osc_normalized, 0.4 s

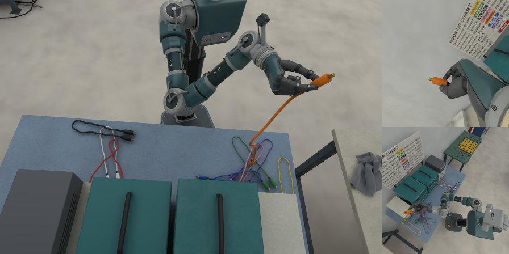R 601 38 651, 71 66 23, 68 -73 0, 5, tips 15 33 124, 15 63 125, 7 45 62, -10 43 56, -22 42 51. Base. Camera 869 -408 1108, -44 22 -87, 31 95 8

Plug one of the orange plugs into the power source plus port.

[-0.004, 0.007, -0.003, 0.000, 0.000, 0.000, 1.00, 0.000, 0.000, 0.000, 0.000, 0.000, 0.000, 0.000, 0.000, 0.000, 0.000, 0.000, 0.000, 0.000, 0.000, 0.000, 0.000, 0.000, 0.000]
